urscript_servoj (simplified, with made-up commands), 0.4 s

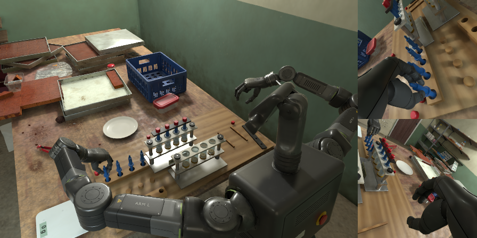R joints 134 81 -106 109 121 -50 -26, 501 -293 271, 23 25 -94, 63 70 34, 35, tips 15 21 125, 23 72 125, 6 72 125, -10 40 66, -21 39 60. L joints 104 54 -99 51 135 -83 -90, 581 399 100, 1 -4 -100, -13 99 -4, 7, tips 15 -36 124, 24 -58 125, 6 -59 125, -10 -40 64, -21 -39 58. Torso joints 151. Base. Camera -122 467 886, 66 -42 -62, -53 -85 1
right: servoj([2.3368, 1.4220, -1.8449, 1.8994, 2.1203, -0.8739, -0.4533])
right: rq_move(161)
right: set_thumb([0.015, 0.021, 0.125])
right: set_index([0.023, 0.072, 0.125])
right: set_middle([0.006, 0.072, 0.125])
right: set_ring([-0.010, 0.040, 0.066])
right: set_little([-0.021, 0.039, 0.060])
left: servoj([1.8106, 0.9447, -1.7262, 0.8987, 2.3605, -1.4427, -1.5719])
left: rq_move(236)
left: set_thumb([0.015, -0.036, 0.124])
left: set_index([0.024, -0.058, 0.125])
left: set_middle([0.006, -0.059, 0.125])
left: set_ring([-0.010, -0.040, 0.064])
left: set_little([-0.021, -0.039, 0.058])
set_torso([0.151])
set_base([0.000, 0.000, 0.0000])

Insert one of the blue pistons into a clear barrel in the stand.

right: set_thumb([0.014, 0.021, 0.125])
right: set_middle([0.007, 0.073, 0.125])
right: set_ring([-0.010, 0.040, 0.067])
right: set_little([-0.021, 0.039, 0.059])
left: servoj([1.9534, 0.9445, -1.7463, 0.9077, 2.3591, -1.5321, -1.4820])
left: rq_move(255)
left: set_thumb([0.016, -0.049, 0.119])
left: set_index([0.023, -0.051, 0.123])
left: set_middle([0.006, -0.053, 0.122])
left: set_ring([-0.010, -0.040, 0.060])
left: set_little([-0.021, -0.040, 0.054])
set_base([0.000, 0.000, 0.0003])
